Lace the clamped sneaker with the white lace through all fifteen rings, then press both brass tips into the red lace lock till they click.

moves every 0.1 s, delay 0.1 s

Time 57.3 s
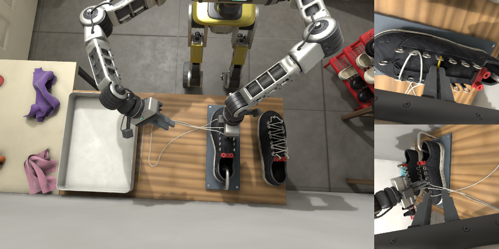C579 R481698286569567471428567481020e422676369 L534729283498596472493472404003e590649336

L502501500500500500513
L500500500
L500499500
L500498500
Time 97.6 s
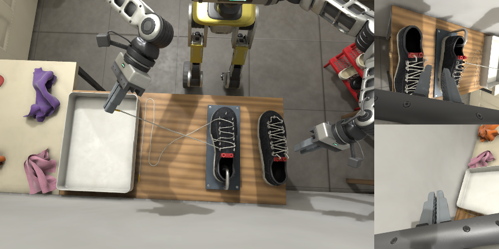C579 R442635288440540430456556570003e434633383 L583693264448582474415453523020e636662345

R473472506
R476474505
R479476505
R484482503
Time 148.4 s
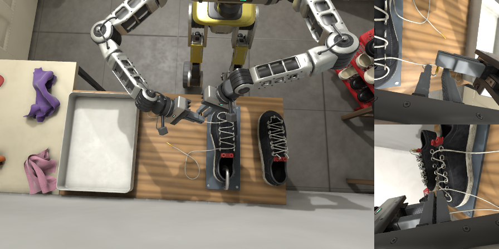C579 R509712293585547477448581474003e425693367 L507714300448581474415452520020e605660333

L500500500500500500480
hold
hold
hold
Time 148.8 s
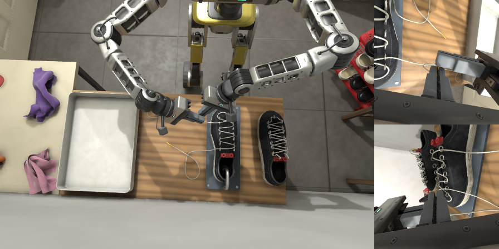C579 R509712293585547477448581475003e425693367 L507714300448581474415452520003e605660333

hold
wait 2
R500500500500500500511
hold
hold
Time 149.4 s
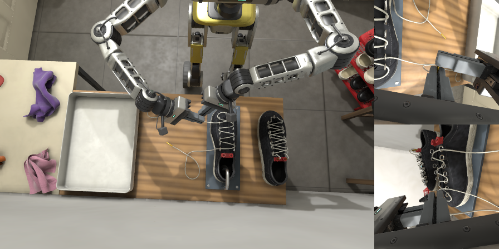C579 R509712293585547478448581474014e425693367 L507714300448581474415452520003e605660333

hold
R497498500500500500506
R481490503500500501500
R462481504500501503500 L501500500501497500500
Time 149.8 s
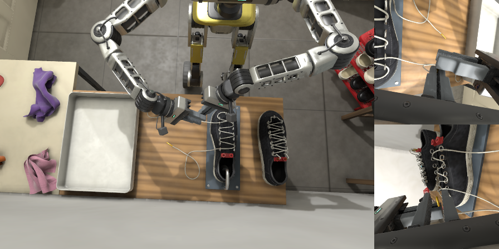C579 R508711294585548478448581475020e423692369 L507714300448581474415452520003e605660333

R453477499500504509500 L503503499505484500500
R452478492500505515500 L505506498509471500500
R459482490501505515500 L506508497511465500500
R469487492501504512500 L506508496511464500500
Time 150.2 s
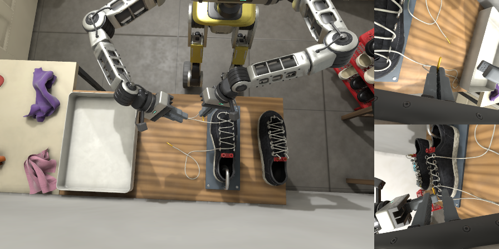C579 R487701293575560473434572478020e420683373 L509716299457584468413451489003e601657333

R483493496500503507500 L507507495511463500500
L508508495511463500500e479493502
R500500500 L508508495511464500500e479495502
L508507494512464500500
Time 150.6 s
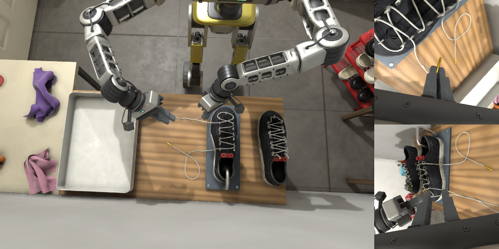C579 R481699292569567471428566481020e420682373 L512720297477590464434458437003e592654334

L509508494512463501500
L509509494511465501500
L512508495509470500500
L516507495507477500500
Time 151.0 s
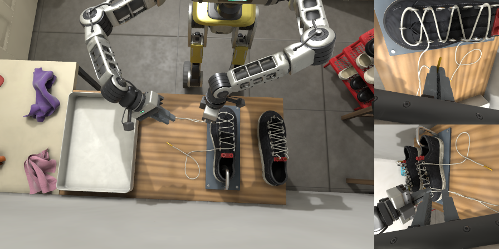C579 R481699292569567471428566481020e420682373 L516723294494596473478472407003e585656334

R500500500 L525508496504487500500
L533509496
L527511496
L516512496
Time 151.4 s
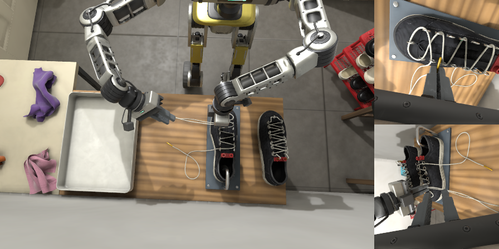C579 R481699292569566471428566481020e420682373 L527727292498597477494477403003e593658333

L506508493
L501502490
L500499493
hold
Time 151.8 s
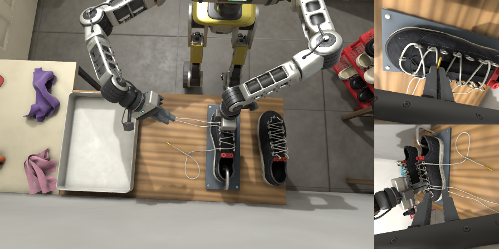C579 R481699292569566471428566481020e420682373 L530730289498597477494477403003e594659332

hold
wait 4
L500502499
L501504499
L505503499
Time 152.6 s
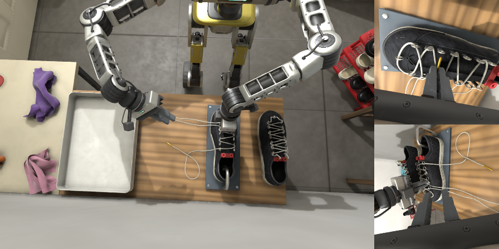C579 R481699292569566471428566481020e420682373 L530730289498597477494477403003e594660332

L510502499
L512501499
L512502499
L508501499
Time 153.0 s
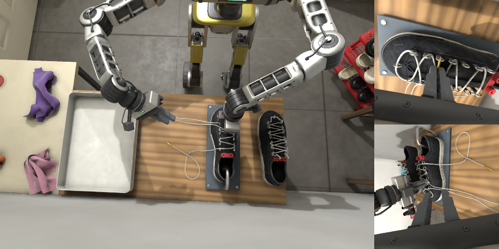C579 R481699292569566471428566481020e420682373 L534731288498597477494477403003e598660332

L503501500500500500513
L501500500
hold
L500499500
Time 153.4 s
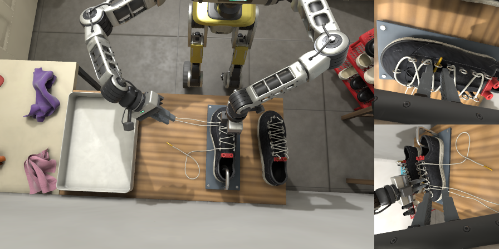C579 R481699292569566471428566481020e420682373 L535731288498597477494477403016e599660332

L500497501
L500491502
L502487503
L512491502
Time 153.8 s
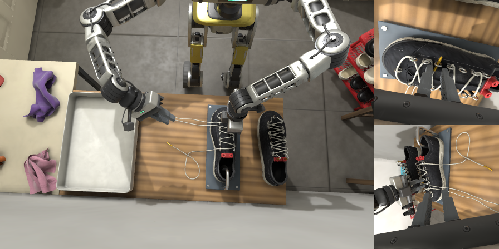C579 R481699292569566471428566481020e420682373 L536728288498597477494477403016e600658333

L522497500
L517500499
L506500500
hold
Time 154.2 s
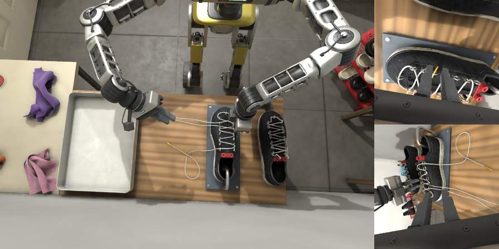C579 R481699292569567471428566481020e420682373 L542727288498597477494477403016e605657334

hold
L500505499
L501510497
L501512497
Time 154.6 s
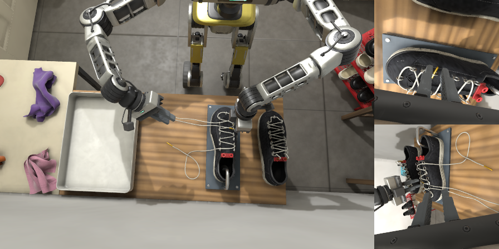C579 R481699292569566471428566481020e420682373 L542728288498597477494477403016e605658334

L500510497
L500505498
hold
L500500500
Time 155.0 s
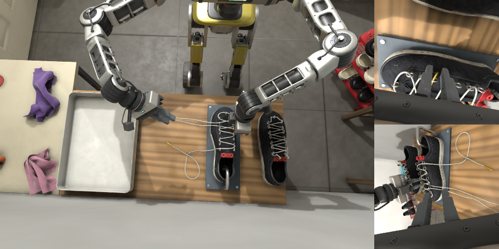C579 R481699292569566471428566481020e420682373 L542731287498597477494477403016e605660333

L500500500500500500484
hold
hold
hold
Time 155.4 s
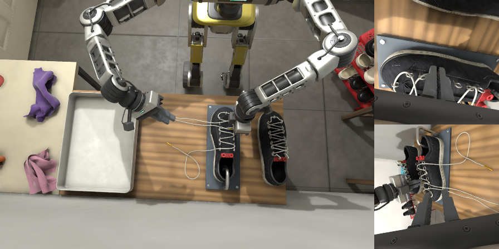C579 R481699292569566471428566481020e420682373 L542731287498597477494477403003e605660333

hold
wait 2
R519495501 L509499501
R539490502 L520496501
R550487502 L528488500e522490508
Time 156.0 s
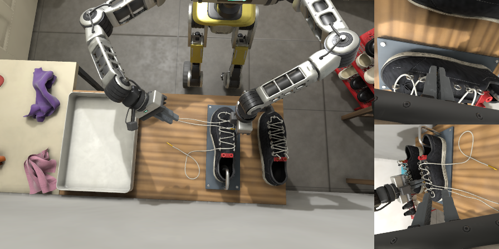C579 R489697292569566471428567481020e421681370 L546731287498597477494477403003e609659334

R552486503 L529480499499503500500
R552485503 L526474497494515501500
R553485503 L523471495489527503500
R553486503 L521469495486534504500
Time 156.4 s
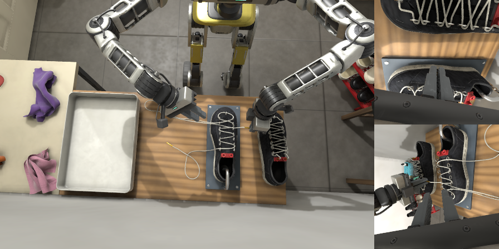C579 R513690292569567471428566481020e430677360 L558720286490595469474468409003e624655340

R553486503 L519469495484536505500
R552486503 L518468495484536505500
R553486503501500499500 L518468496485536504500
R553486503e535483482 L517469497485537504500
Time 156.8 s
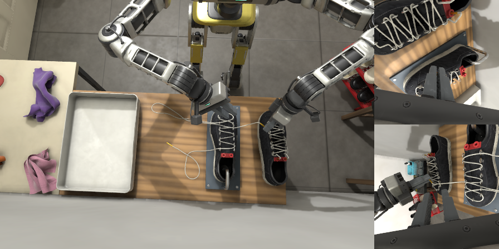C579 R536684293569567472428567482020e443671349 L566706284463584461436446445003e642660351

R552486502 L517469497484537504500
R552485502 L517468497484537504500
R552487502 L517468498484536504500
R549494500 L515470499485534504500
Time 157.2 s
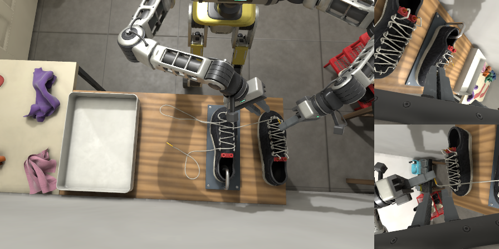C579 R560678293569567472428567482020e462663342 L574691282438572470424435499003e650667356

R544501498 L513474500487530504500
R534510495 L507485500492518502500
R523515493 L502495500497506500500
R512511495
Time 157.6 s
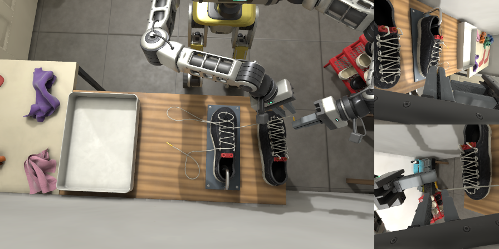C579 R575682291569567472428567482020e476663339 L578684282428567481431433528003e649668354

hold
L499501500500500500500
hold
hold
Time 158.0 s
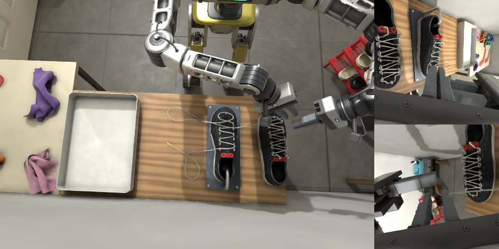C579 R576683290569566472428567482020e477664339 L578684282428567481431433529003e649668354

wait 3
R505507499501501500500
R510512499502502500500
R510511498 L501500500
R506506498
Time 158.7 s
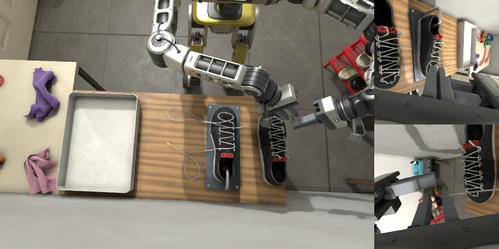C579 R579686290569567472428567484020e479665339 L578684282428567481431433529003e649668354

hold
hold
R500500500500500500480
hold
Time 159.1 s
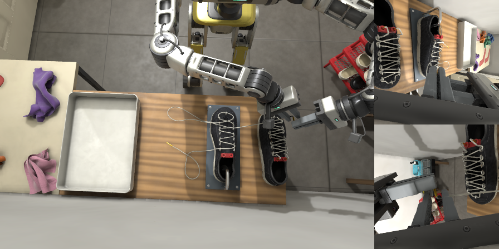C579 R580687290569567472428567484020e480666338 L578684282428567481431433529003e649668354

hold
hold
hold
hold
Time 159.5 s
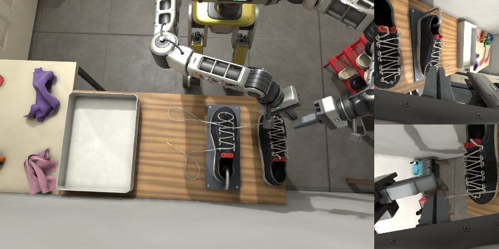C579 R580687290569567472428567484003e480666338 L578684282428567481431433529003e649668354

hold
L500500500500500500511
hold
hold
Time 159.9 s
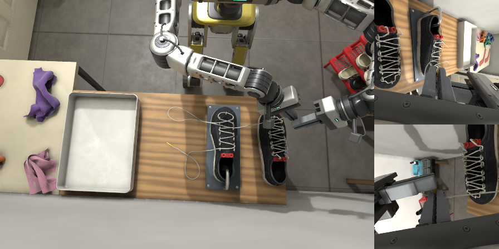C579 R580687290569567472428567484003e480666338 L578684282428567481431433529014e649668354

hold
L502499500500500500506
L513494502500499498500
R498502500501502501500 L524493503499498494500e506492510
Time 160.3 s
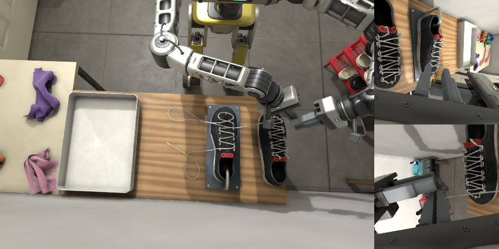C579 R580687289569567472428567484003e480666338 L579684282428567481431434528020e649668355

R488513500506510511500 L518513499499496489500e503494505
R478525500512520521500 L505535493500495486500e498498498
R475529499515528522500 L499538491500495487500
R475529499515532518500 L500528493499496490500
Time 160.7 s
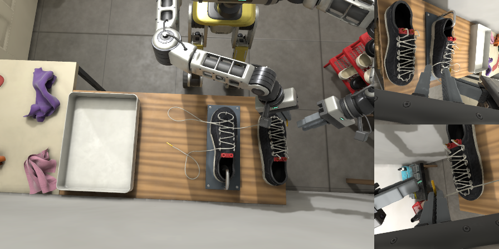C579 R573694290548582469415552509003e485659340 L584692281442578476419447524020e649666356

R476528499513535513500 L500515496499498494500
R477528498511538509500 L500505499
R477528497509539505500
R478527496506540502500
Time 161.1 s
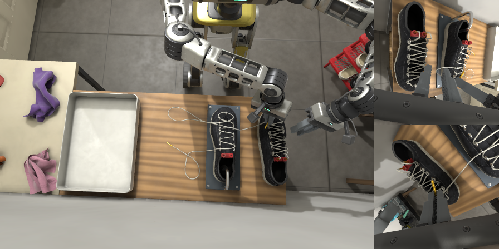C579 R563707289515594470428531562003e492658341 L584698279448581474415453523020e649667355

R478527496505540499500
R478526496503540496500
R477524495502540493500
R475520495501536492500
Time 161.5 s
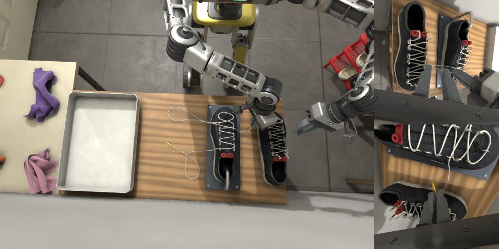C579 R553718288500596472478528594003e490661340 L584698279448581474415453523020e649667355

R468516496500522495500
R464513498500508498500e468498499
R470512499
R480512497
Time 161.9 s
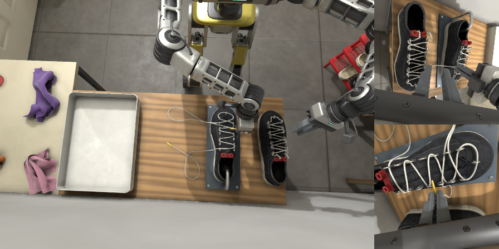C579 R539725286498596472507528596003e478661340 L584698279448581474415453523020e649666355

R490509493
R496503489
hold
R500499498
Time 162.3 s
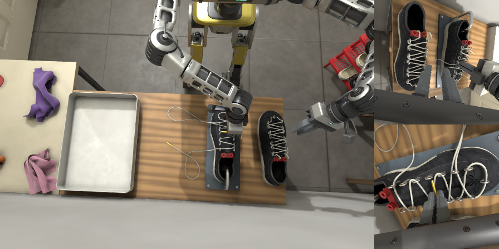C579 R535728283498596472507528596003e477663339 L584698279448581474415453523020e649666355

hold
hold
R500502499
R499503498
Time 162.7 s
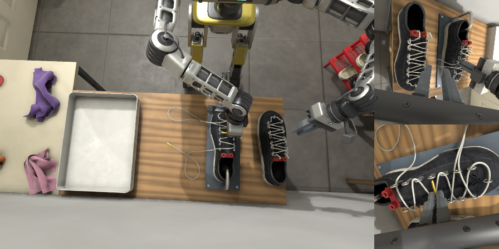C579 R535728283498596472506528596003e477663339 L584698279448581474415453523020e649666355

R495502498
R491501499
R489501500
R490502500
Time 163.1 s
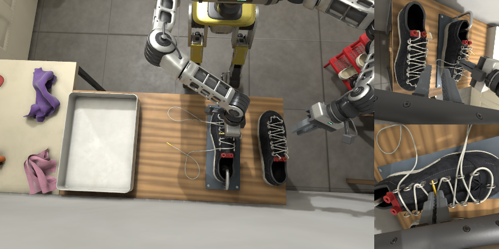C579 R531729283498596472506528596003e475663339 L584698279448581474415453523020e649666355

R493501500
R498501500500500500513
R500500500
R500499500
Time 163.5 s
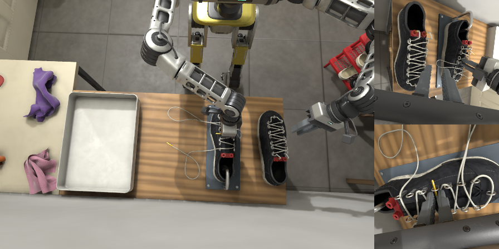C579 R530729283498596472506528596016e473663340 L584698279448581474415453523020e649666355

R500499501
R500497501
R500491503
R498486504
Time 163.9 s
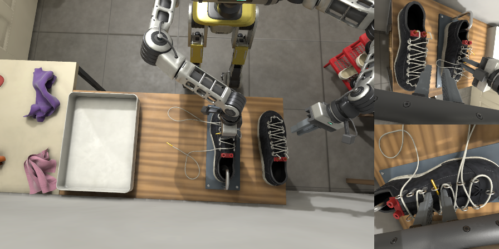C579 R530728283498596472506528596016e473662340 L584698279448581474415453523020e649666355

R487490503
R477497502
R482501501
hold
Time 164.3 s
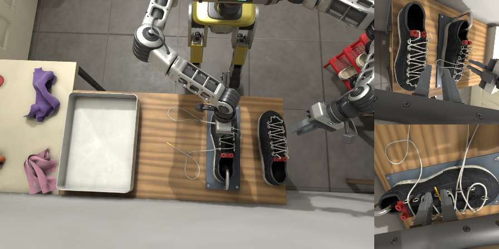C579 R523725285499596472507528596016e466660342 L584698279448581474415453523020e649666355

R500500500
hold
R499501499
R498505498
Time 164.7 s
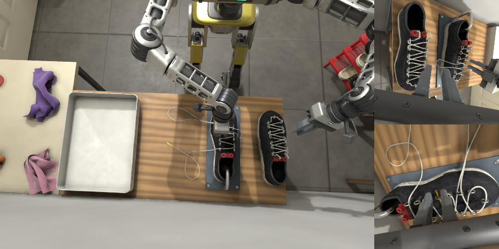C579 R523725284498596472507528596016e466661342 L584698279448581474415453523020e649666355

R498510497
R498512497
R499510497
R500505498
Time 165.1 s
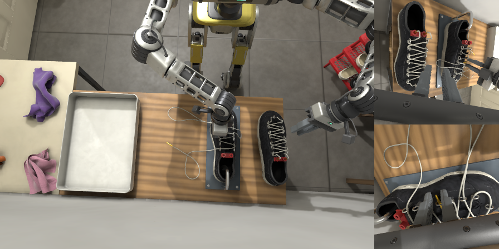C579 R522730283498596472506528596016e466663341 L584698279448581474415453523020e649666355

hold
hold
R500500500500500500484
hold
hold
